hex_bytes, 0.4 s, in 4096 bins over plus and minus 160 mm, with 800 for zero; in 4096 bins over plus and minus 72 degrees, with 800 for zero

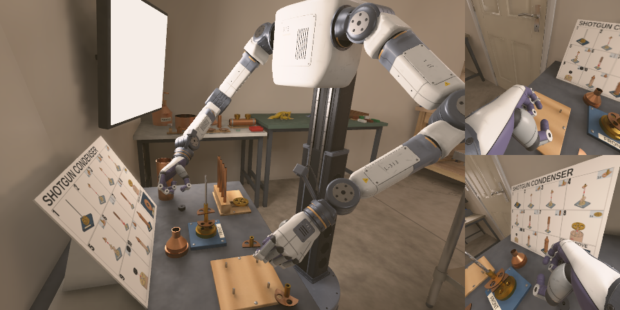R -162 374 728, 42 64 -64, -84 0 -55, 11, tips 17 29 106, 18 65 107, 6 44 74, -10 40 66, -21 39 59. L 75 393 493, -57 74 35, 52 1 85, 12, tips 17 -28 106, 18 -66 108, 6 -43 74, -10 -40 66, -22 -39 60. Base. Camera 464, 1 31 95, 100 -3 0

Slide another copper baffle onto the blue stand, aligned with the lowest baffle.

800800800800800800E3080080080080080080080080080080080080080080080049869A60677580489FDEE800800800800800800800800800800800800800800800800800800
